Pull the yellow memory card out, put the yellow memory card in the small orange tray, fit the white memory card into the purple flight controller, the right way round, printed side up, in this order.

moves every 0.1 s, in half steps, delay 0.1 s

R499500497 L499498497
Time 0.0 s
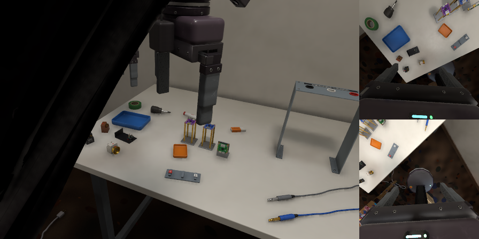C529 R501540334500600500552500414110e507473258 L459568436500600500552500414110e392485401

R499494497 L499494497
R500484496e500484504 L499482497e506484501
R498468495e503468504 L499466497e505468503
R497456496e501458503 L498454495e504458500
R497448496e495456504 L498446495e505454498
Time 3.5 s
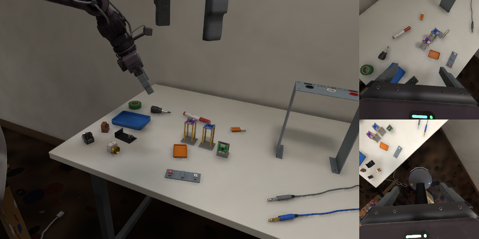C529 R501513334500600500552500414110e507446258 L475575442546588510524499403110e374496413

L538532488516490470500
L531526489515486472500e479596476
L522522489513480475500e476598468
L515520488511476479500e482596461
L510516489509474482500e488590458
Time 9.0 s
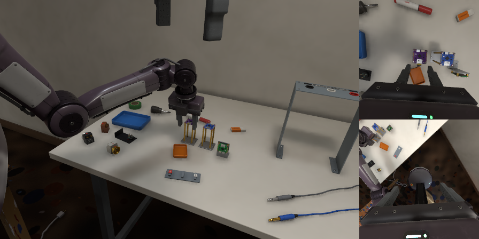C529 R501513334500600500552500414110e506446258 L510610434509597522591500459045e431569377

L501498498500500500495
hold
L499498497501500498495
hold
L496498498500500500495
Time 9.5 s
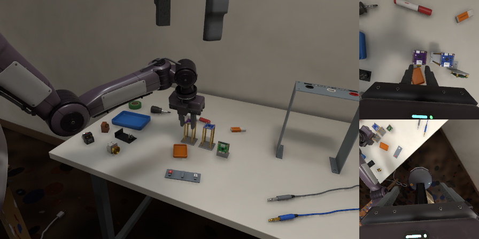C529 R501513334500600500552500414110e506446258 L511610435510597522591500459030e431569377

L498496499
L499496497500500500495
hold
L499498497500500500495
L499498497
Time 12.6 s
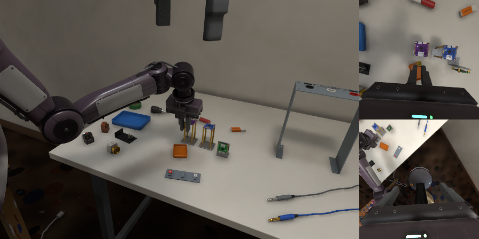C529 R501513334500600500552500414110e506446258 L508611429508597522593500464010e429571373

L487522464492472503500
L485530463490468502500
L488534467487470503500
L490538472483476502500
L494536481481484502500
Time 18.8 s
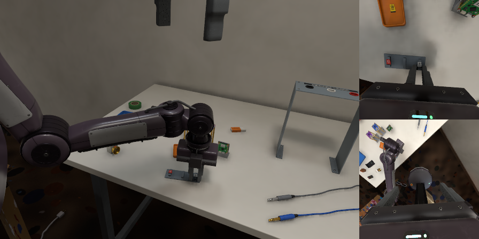C529 R501513334500600500552500414110e506446258 L516628387501600508598500483014e429576358

hold
L497498496
L498498495
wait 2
L498500499500500500497
hold
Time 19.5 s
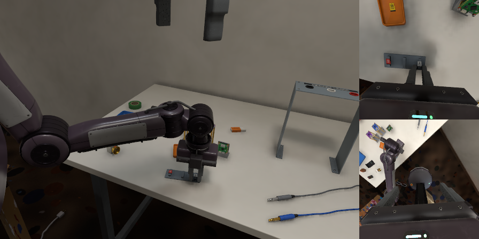C529 R501513334500600500552500414110e506446258 L515628387502600508598500483014e428576358

hold
hold
hold
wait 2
L498498499500500500497
hold
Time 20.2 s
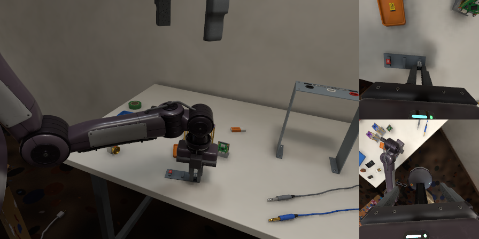C529 R501513334500600500552500414110e506446258 L515629387501600508598500483011e428576358

L499498497500500500509
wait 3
L498498499500500500497
L498498499500500500509
hold
hold
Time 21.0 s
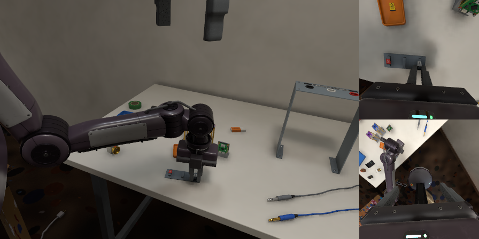C529 R501513334500600500552500414110e506446258 L515629387501600508598500483011e429576358

hold
hold
hold
hold
L498488499503500499492
L498476499505500498500
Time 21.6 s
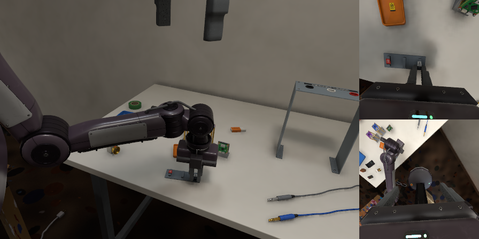C529 R501513334500600500552500414110e506446258 L515628387501600508598500483011e429576358

L498456504510502498500
L494442515513504497500e506496510
L488444545510508498500e511494510
L482458578502512501500e516492513
L480470595495516502500
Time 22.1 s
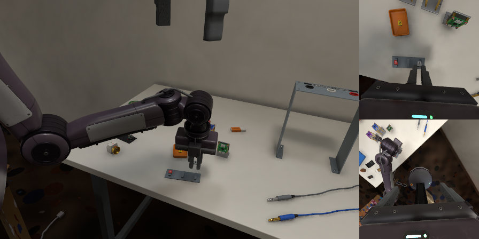C529 R501513333500600500552500414110e506446258 L514617392504599516598500479010e428576359

L479476597495518502500
L478478595495518502500
L478480590494516504500
L483484577495514502500
L489488562497510501500
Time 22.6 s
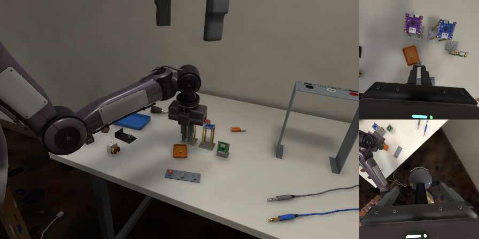C529 R501513334500600500552500414110e506446258 L509611418504599510593500464010e435572365

L495492545499506502500
L501494532
L506496523
L505498516
L504498506
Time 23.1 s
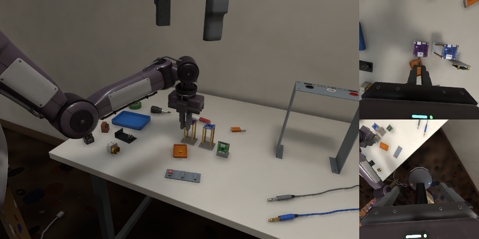C529 R501513334500600500552500414110e506446258 L508609431503600507591500459010e439567373

L500498500
hold
hold
hold
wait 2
L500498500
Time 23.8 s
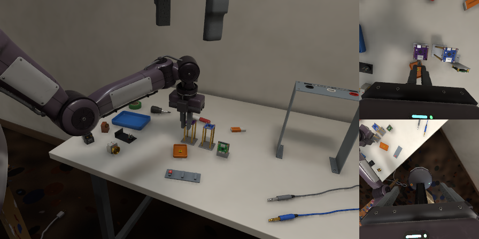C529 R501513334500600500552500414110e506446258 L509610432503600508591500459010e439567374

L503496504
L503496504
L501498503
L501498503
hold
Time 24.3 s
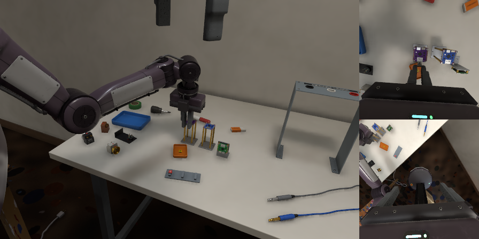C529 R501513334500600500552500414110e506446258 L509609433503600508591500459010e439566375

L500498500
hold
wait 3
L500498500
L499498502
L501498503
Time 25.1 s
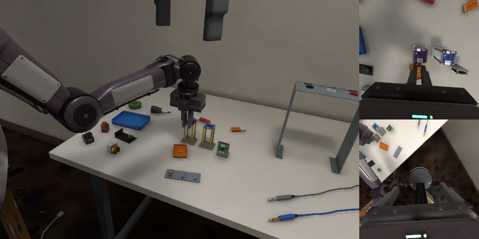C529 R501513334500600500552500414110e506446258 L510609434503600508591500459010e439565376

L502498505
L502498505
L502498505
L500498504
L500498504
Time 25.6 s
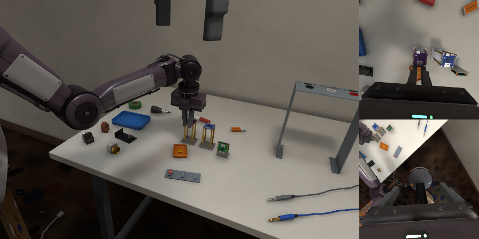C529 R501513334500600500552500414110e506446258 L510610435503600507591500459010e440564377

L502498505503500499500
hold
hold
hold
hold
L501498503
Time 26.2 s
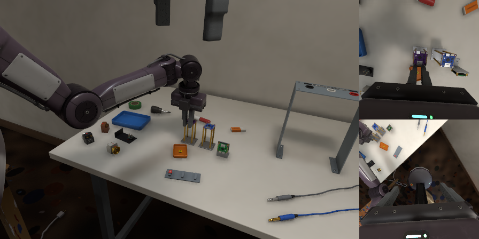C529 R501513333500600500552500414110e506446258 L510610435503600508591501459010e440564378

L499498502
L498498499
hold
hold
hold
hold
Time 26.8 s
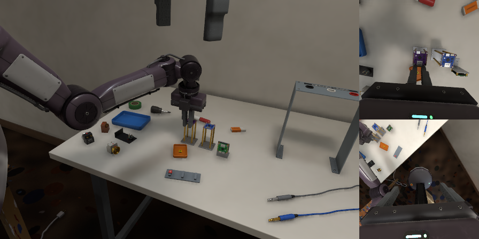C529 R501513334500600500552500414110e506446258 L510610435503600508591501459010e440564377

L500496500500500500510
hold
hold
L500498500
hold
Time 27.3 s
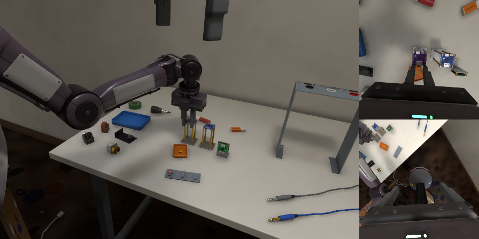C529 R501513334500600500552500414110e506446258 L511609435503600508591500459019e440564377

hold
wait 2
L494496490503500499530
L488492480
L486482470509500496500
L484470465517500493500
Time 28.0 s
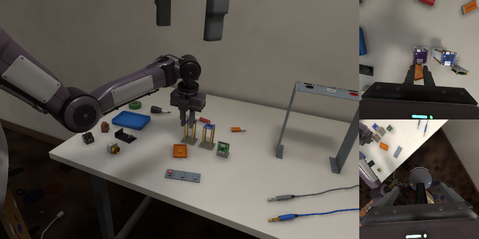C529 R501513334500600500552500414110e506446258 L509609433503600509591500459025e439566375

L482462461523500490500
L482458461527500487500
L484462465524500488500
L489470474518500491500
L494480481512500495500
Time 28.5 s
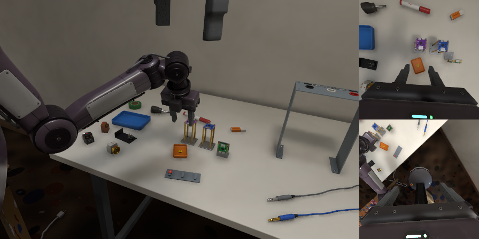C529 R501513333500600500552500414110e506446258 L506600425512595528591500459050e426575367

L495488488508500497500
L497494492
hold
hold
hold
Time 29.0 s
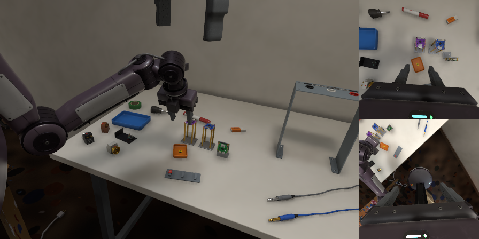C529 R501513334500600500552500414110e506446258 L504597421516592536591500459050e421576368

hold
hold
hold
hold
hold
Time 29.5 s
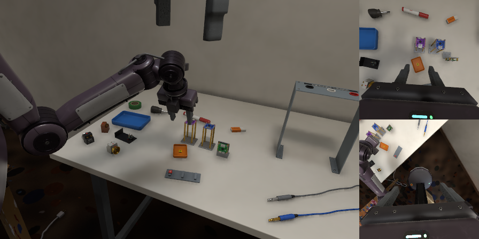C529 R501513334500600500552500414110e506446258 L504597421516592535591500459050e421576367

hold
hold
hold
hold
hold
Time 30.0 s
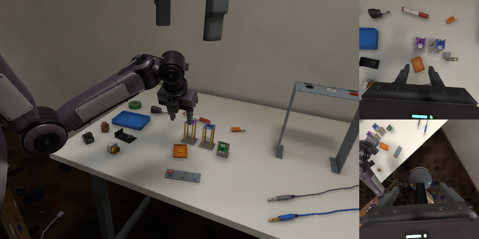C529 R501513334500600500552500414110e506446258 L504597421516592535591500459050e421576367

done
